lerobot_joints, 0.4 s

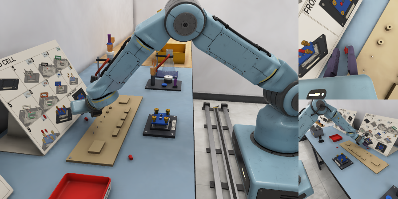R joints -17 52 -16 91 -83 35 -62, 721 -41 43, 50 -58 -65, -78 -62 -5, 21. Torso joints 461. Base. Camera 382 765 459, 13 -91 -40, -99 -14 1
{"j1.pos": -17.1, "j2.pos": 52.1, "j3.pos": -15.9, "j4.pos": 91.1, "j5.pos": -82.8, "j6.pos": 35.0, "j7.pos": -61.8, "grip.pos": 29, "t1.pos": 461.3, "forward.pos": 0.0, "left.pos": 0.0, "turn_left.pos": 0.0}

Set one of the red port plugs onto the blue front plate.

{"j1.pos": -17.6, "j2.pos": 54.0, "j3.pos": -17.3, "j4.pos": 91.0, "j5.pos": -87.1, "j6.pos": 31.2, "j7.pos": -61.1, "grip.pos": 29, "t1.pos": 461.3, "forward.pos": 0.0, "left.pos": -0.1, "turn_left.pos": 0.0}
